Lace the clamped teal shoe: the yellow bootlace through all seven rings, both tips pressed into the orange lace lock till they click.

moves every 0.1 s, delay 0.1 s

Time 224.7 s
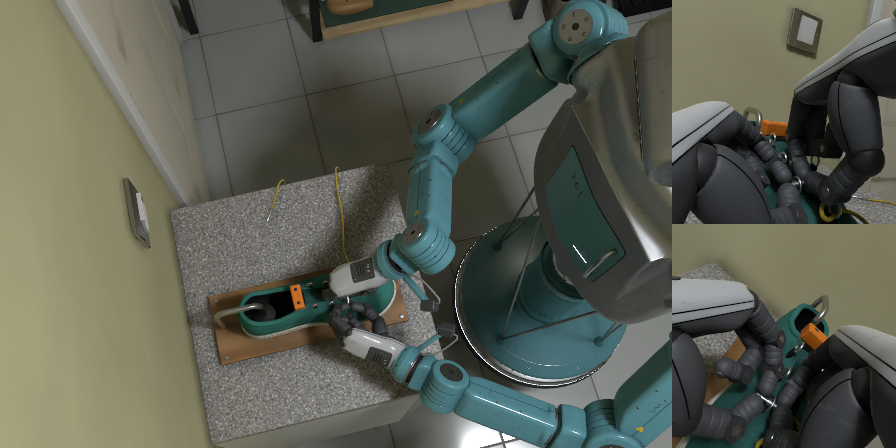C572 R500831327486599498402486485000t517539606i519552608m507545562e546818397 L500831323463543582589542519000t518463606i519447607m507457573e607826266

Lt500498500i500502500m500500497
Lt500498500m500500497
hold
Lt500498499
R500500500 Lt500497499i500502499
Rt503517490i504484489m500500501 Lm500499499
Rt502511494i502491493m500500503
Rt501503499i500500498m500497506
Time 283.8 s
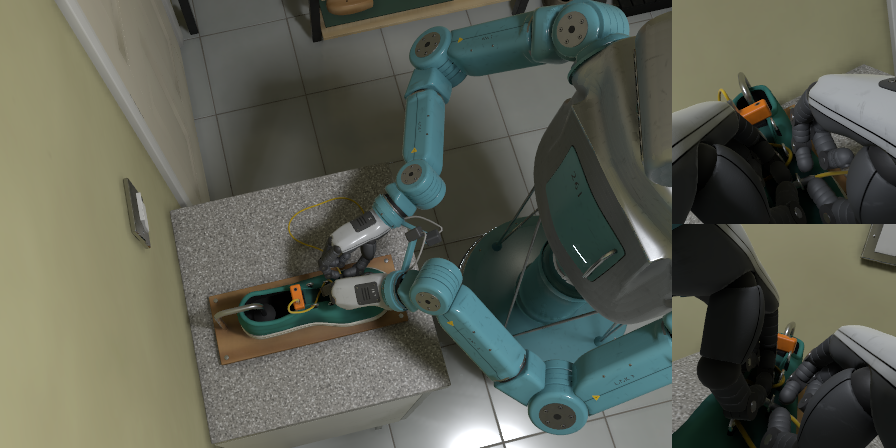C572 R497832336472576441411457487000t517536606i518558608m507544574e546819438 L499831331478593529595514527000t517462606i519448608m506456564e586819281

R501493507501496497500t500497500i499503500 L502498493501501505500m500500501
R499492505503491493500 L502498493500501504500
R498491503504488490500i500501500 L502498494500501504500
R498492502505487488500 L503497496499500505500m500500502
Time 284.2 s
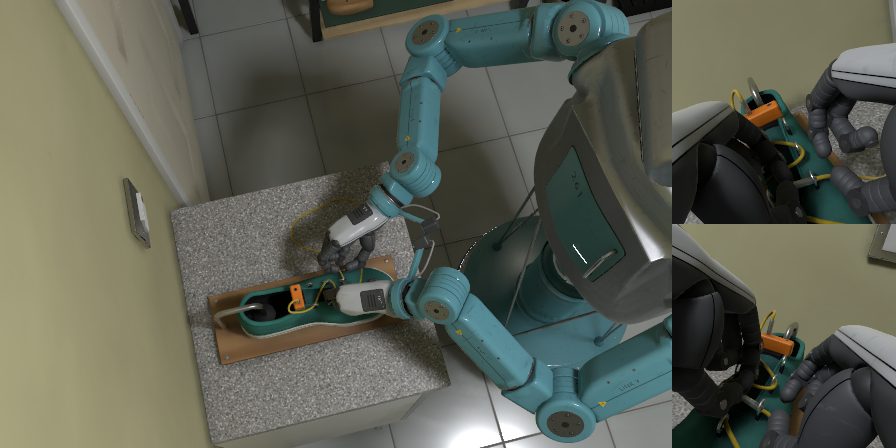C572 R498829338485580442410465476003t517534606i518560608m507544574e542812443 L500830328473591530595520526000t518462606i520448608m506456565e589820278

R498492500505486488500e480466506 L504497496496499507500
R497493498505485488500 L505497497494497510500
R497494497505486489500 L506497497492496513500m500500501
R498495496504488490500 L506497498490495514500
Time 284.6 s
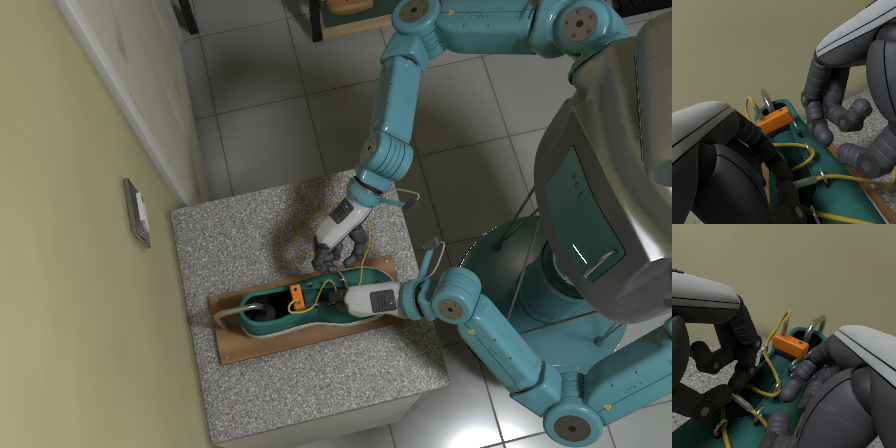C572 R498826337509585448412482456003t517533606i518560608m507544574e534800444 L502828326459589521590535527000t518462606i520448608m506456567e594823277

R498496495504490491500 L506497499489494514500e509509503
R498497494503491492500 L505497501489493514500e508509504
R499498495502493493500 L504498501491494512500
R500499496502495495500 L504499501493496509500
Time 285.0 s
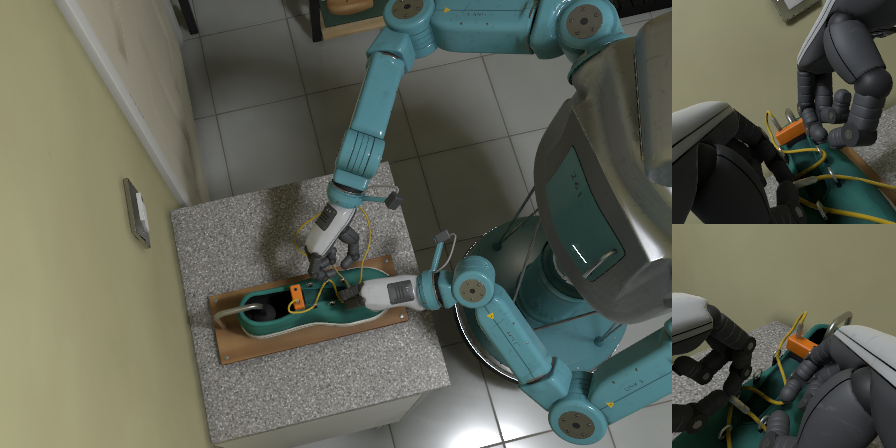C572 R497825335526585453417494444004t517533606i518560608m507544574e530794440 L503827325441581504578555528000t518462606i520448608m506456567e597827279

R500500498502497497500 L503499500495498506500
L501499500498499503500
R500500499
hold
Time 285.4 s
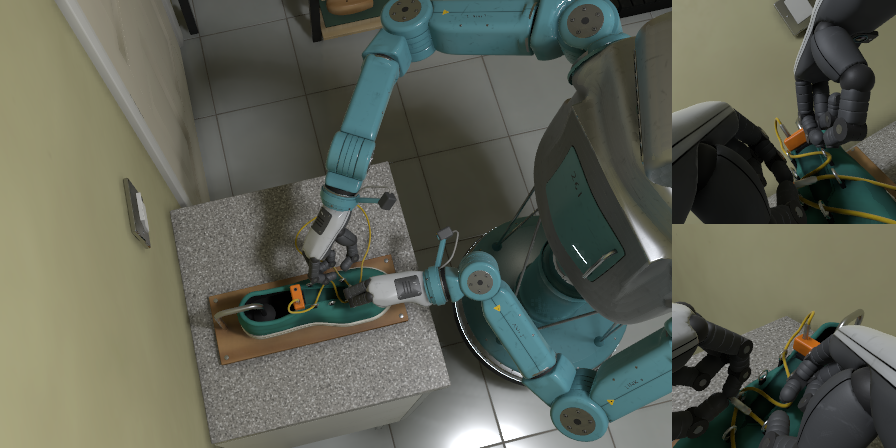C572 R498825335529585456419497441004t517533606i518560608m507544574e530794438 L504826325437578500575561527000t518462606i520448608m506456567e598828279

hold
R501500499498501502500
R503501498496503504500
R505502497494505506500
R508504496493507508500
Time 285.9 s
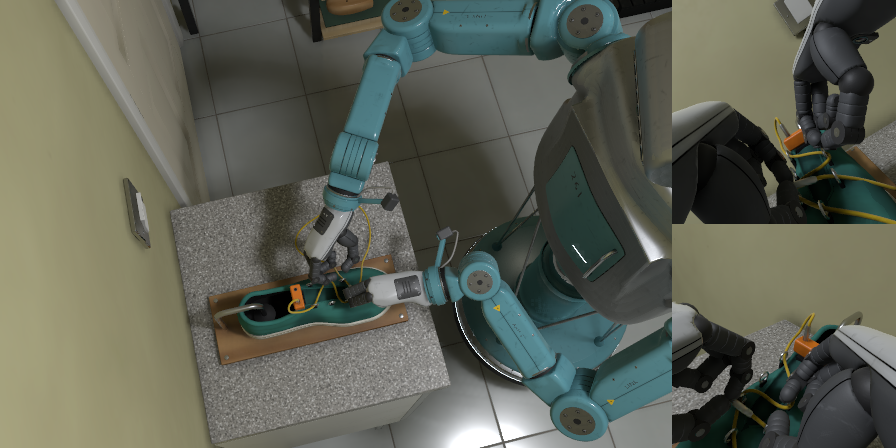C572 R498825334525584452417492444003t517533606i518560608m507544574e531796440 L504826325437578500575561527000t518462606i520448608m506456567e598828279

R509505494492508510500
R509506491491508510500
R507506491493506507500
R504506492
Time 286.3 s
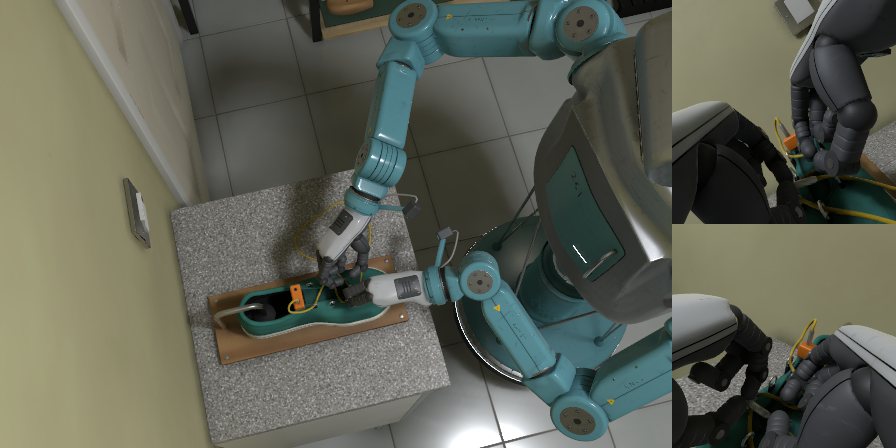C572 R501827331508580440414475455004t517533606i518560608m507544574e536806441 L504826325437578500575561527000t518462606i520448608m506456567e598828279

R502505494
R500505496
hold
hold
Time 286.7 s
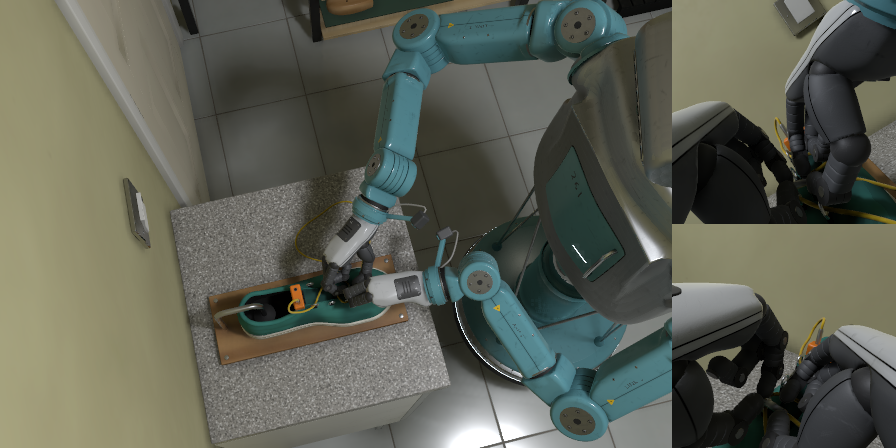C572 R502829328506579439414473457004t517533606i518560608m507544574e537807439 L504826325437578500575561527000t518462606i520448608m506456567e598828279

Rt500501500
Rt500505500i500495500
hold
Ri500495500
Rt500497500i500495500
